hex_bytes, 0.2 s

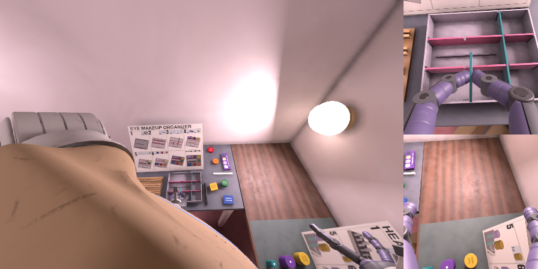R 416 494 51, 10 64 76, 99 0 -13, 126, tips 0 -74 146, 0 74 147. L -116 724 237, -2 74 67, 100 1 3, 0, tips 0 8 145, 0 -7 146. Base. Head 42 48. Camera 793, 0 74 67, 100 0 0

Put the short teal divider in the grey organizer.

8008008008008008000008008008008008008008017EE80C800800800FFF800800800800800800800800800800800
